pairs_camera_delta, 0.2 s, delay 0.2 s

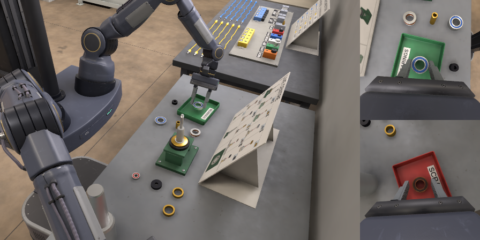R -78 371 659, 23 43 87, 79 44 -43, 58. L 79 -70 1211, -26 95 19, -92 -31 24, 45. Base. Camera 747, 8 -77 -64

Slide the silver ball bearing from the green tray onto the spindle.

R: position x=+7 y=-48 z=-19 rotation rx=+0.1 ry=-1.2 rz=-1.1 grip=-4 | L: position x=-4 y=-32 z=-74 rotation rx=-0.1 ry=+0.1 rz=+0.0 grip=-10 | base forward=+0 left=+0 turn_left=+0.0
